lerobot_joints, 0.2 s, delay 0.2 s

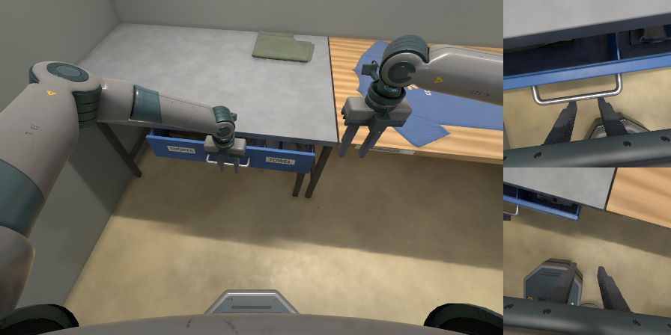R joints 87 54 -90 119 -93 88 -113, 526 -277 906, 0 0 -100, -3 -100 0, 44. L joints 82 18 -119 85 80 -56 65, 627 81 682, 7 -2 -100, -14 -99 1, 44. Torso joints 680. Base. Head 0 54. Camera 128 -2 1395, 58 0 -82, 0 -100 0
{"right_j1.pos": 86.6, "right_j2.pos": 53.9, "right_j3.pos": -90.2, "right_j4.pos": 118.5, "right_j5.pos": -93.2, "right_j6.pos": 88.1, "right_j7.pos": -113.5, "right_grip.pos": 34, "left_j1.pos": 82.3, "left_j2.pos": 17.8, "left_j3.pos": -119.4, "left_j4.pos": 85.0, "left_j5.pos": 79.7, "left_j6.pos": -55.5, "left_j7.pos": 65.3, "left_grip.pos": 34, "t1.pos": 680.5, "forward.pos": 0.0, "left.pos": 0.0, "turn_left.pos": 0.0, "pan.pos": -0.1, "tilt.pos": 54.5}

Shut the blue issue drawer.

{"right_j1.pos": 86.6, "right_j2.pos": 53.9, "right_j3.pos": -90.2, "right_j4.pos": 118.5, "right_j5.pos": -93.2, "right_j6.pos": 88.1, "right_j7.pos": -113.5, "right_grip.pos": 34, "left_j1.pos": 81.4, "left_j2.pos": 15.7, "left_j3.pos": -117.8, "left_j4.pos": 77.8, "left_j5.pos": 82.4, "left_j6.pos": -56.1, "left_j7.pos": 59.5, "left_grip.pos": 34, "t1.pos": 680.5, "forward.pos": 0.1, "left.pos": 0.0, "turn_left.pos": 0.0, "pan.pos": -0.1, "tilt.pos": 54.4}
